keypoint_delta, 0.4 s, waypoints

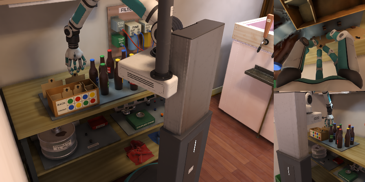R -376 711 1408, -4 100 2, -80 -4 60, 21, tips 0 -18 147, 41 -13 147, 11 15 147, -11 15 147, -41 -13 147. Base. Camera 888, 0 52 85, 100 -1 0

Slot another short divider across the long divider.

R478516533496499490522503502i500500500m500500500r500500500l500500500 B500500500
